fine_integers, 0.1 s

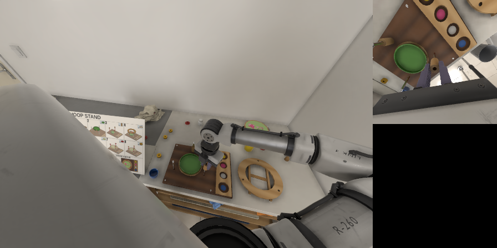R 521 157 124, 1 -1 -100, -8 -100 1, 21. Base. Camera 235 51 649, 58 45 -68, 61 -79 0
52148,15677,12393,31288,-1221,123,2073,0,0,0

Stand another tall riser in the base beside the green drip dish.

52148,15675,9393,31304,-1217,119,4,-23,-1,0
